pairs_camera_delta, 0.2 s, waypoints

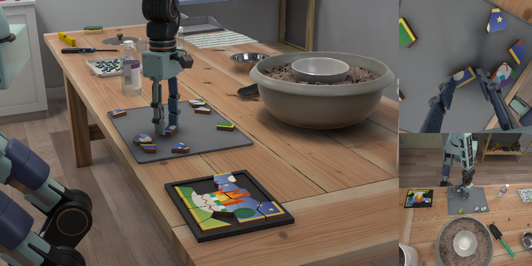R -80 -27 1381, 3 93 36, -51 33 -80, 48. Base. Camera 510, -3 -93 -37

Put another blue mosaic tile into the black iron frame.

position x=+0 y=-13 z=-5 rotation rx=+0.0 ry=+0.5 rz=+0.2 grip=-8
